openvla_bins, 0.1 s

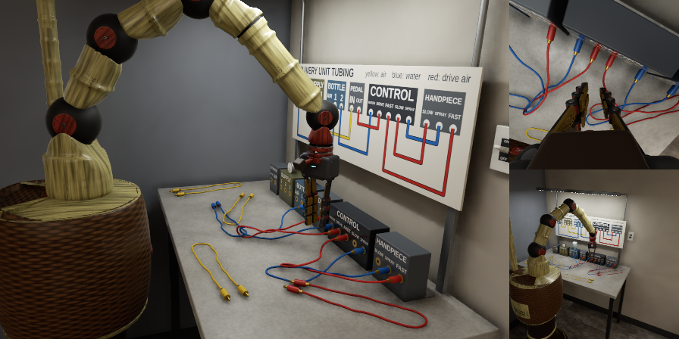R 169 132 1088, -1 96 27, 70 19 -69, 24. Base. Camera 516, 2 -97 -26

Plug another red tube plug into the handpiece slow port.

124 130 120 128 100 120 47 128 128 128
